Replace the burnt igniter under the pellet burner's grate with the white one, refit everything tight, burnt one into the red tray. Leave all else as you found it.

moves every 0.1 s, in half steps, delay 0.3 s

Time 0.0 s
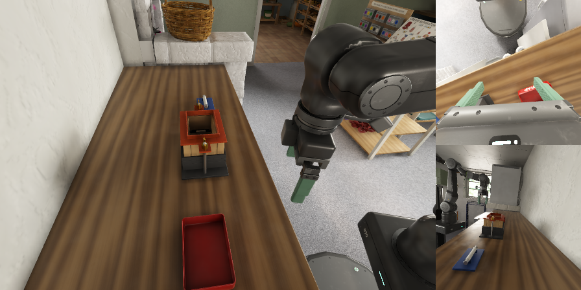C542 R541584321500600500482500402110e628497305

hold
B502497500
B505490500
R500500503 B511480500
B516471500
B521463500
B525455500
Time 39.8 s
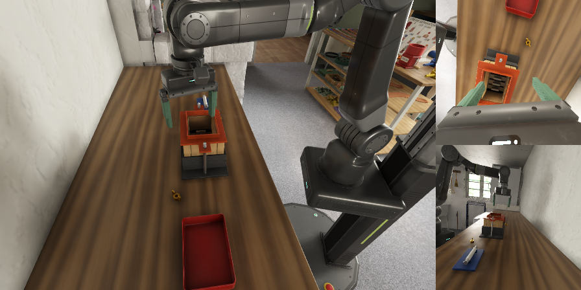C542 R487580368500600500407500464105e578504374

R510550527503516500500
R505544511
R503532502500500500500
R503520500
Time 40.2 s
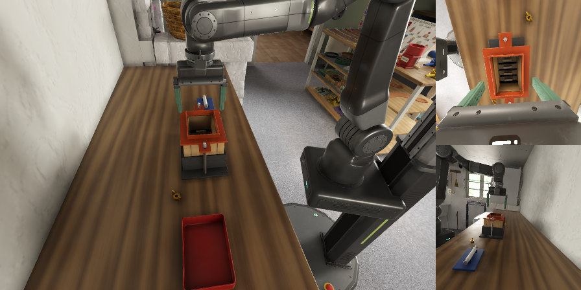C542 R491586380500600500401500486105e581503377

R502508501
R502502501
hold
hold
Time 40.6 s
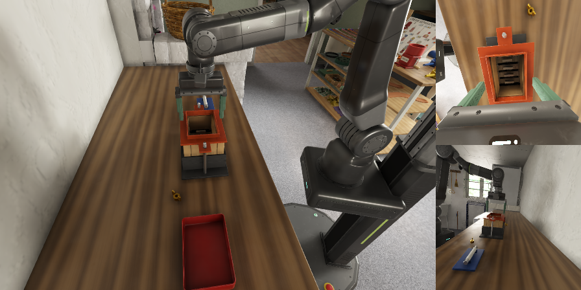C542 R491591380500600500401500486105e579503377

R503510500
R503522500
R503524500
R503518500
R503510500
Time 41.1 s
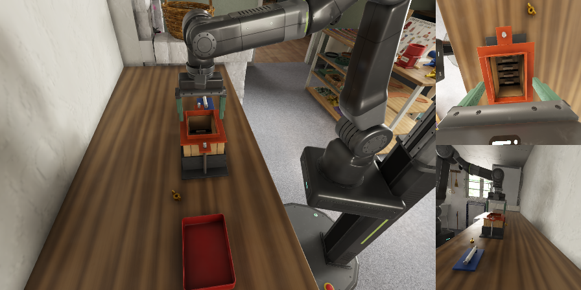C542 R491593380500600500401500486105e578504377

hold
hold
R502498501500500500460
R502498501500500500460
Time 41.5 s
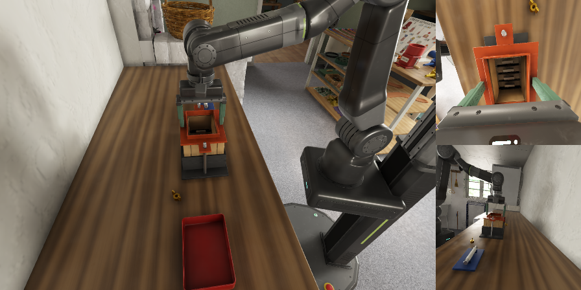C542 R491597380500600500401500486105e577504377

R503498500500500500460
hold
R503498500500500500460
R502498501500500500490
R502498501500500500490
R502498501500500500490
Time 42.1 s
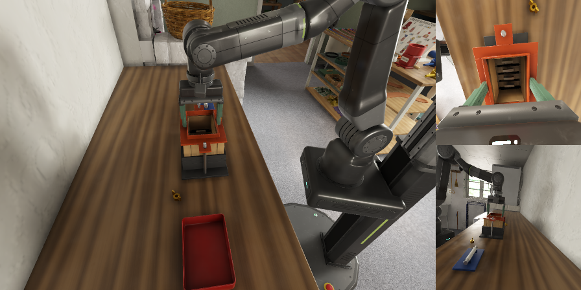C542 R491597380500600500401500486090e577504377

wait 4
R503476500
R503450500
R502422501
R494406501
R472422497
R449456495
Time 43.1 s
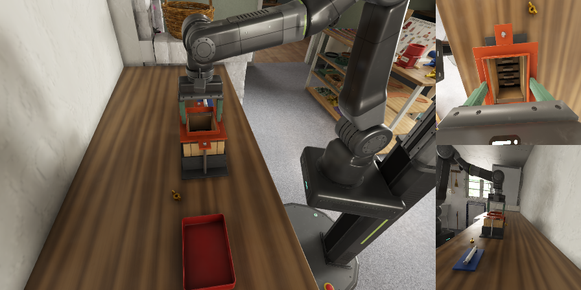C542 R491590380501600500401501486090e580503377

R428500494
R416530493
R414546492
R416550493
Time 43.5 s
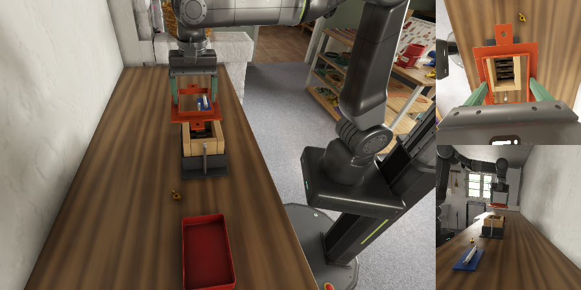C542 R483577379500600500401500486090e572506376

R423558493
R432566495
R448578497
R465588497
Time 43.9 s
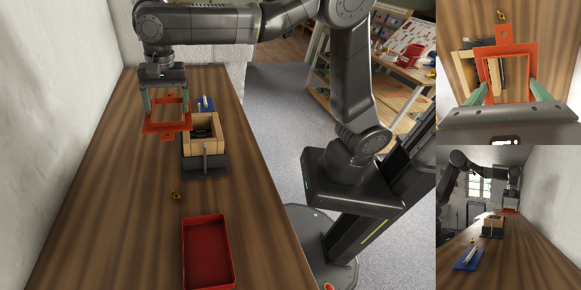C542 R463588377501600500401501486090e553518374

R484590498
R497586500
R503568502
R504548501
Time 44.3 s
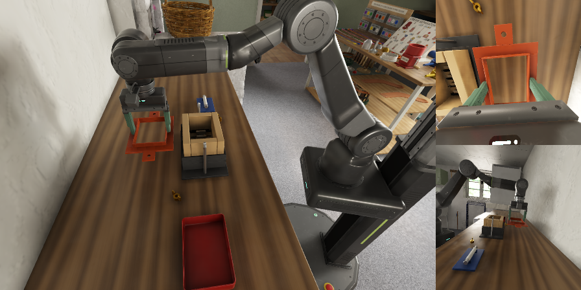C542 R453607376501600500401501486090e542528372

R503528500
R503516500
hold
R503498502
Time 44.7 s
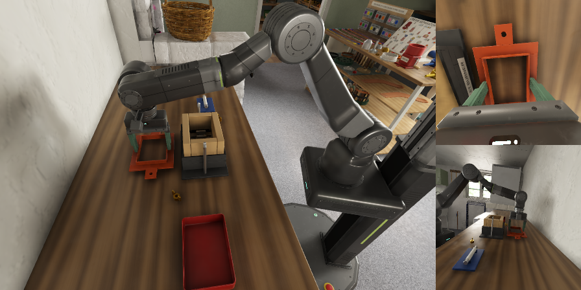C542 R453622376500600500401500486090e539531372

hold
hold
R502500501500500500515
hold
hold
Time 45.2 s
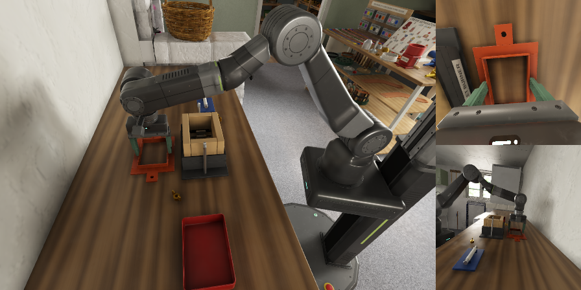C542 R452623376500600500401500486090e539531372

hold
hold
hold
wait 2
R503476500
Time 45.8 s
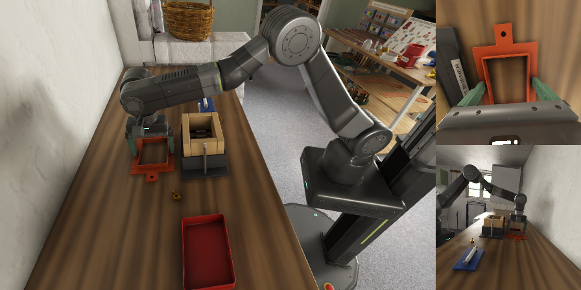C542 R452624376500600500401500486105e539532372

R503452500
R506426502
R512410501500500500460
R524404501500500500460
R538408498500500500460
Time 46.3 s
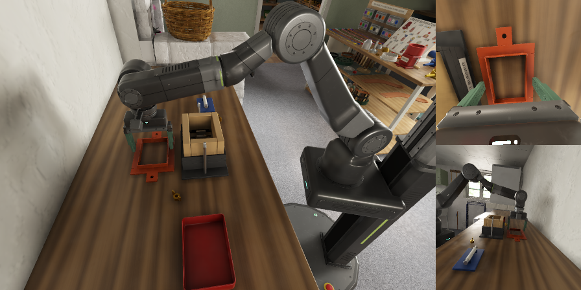C542 R453614376500600500401500486105e542529372

R554416497
R567428497500502500460
R577440497500502500460
R581458495498500499471
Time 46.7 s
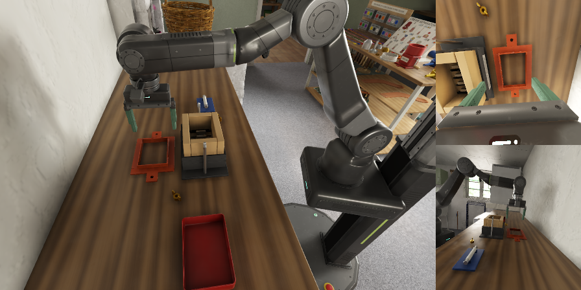C542 R460594376500600500401500486079e552519373

R570494497
R550526497500500500500
R527540500
R512540501
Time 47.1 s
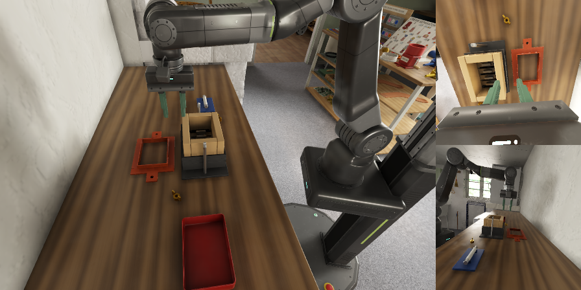C542 R476586375500600500401500487036e567509374

R504530501
R503518500
R503508500
hold
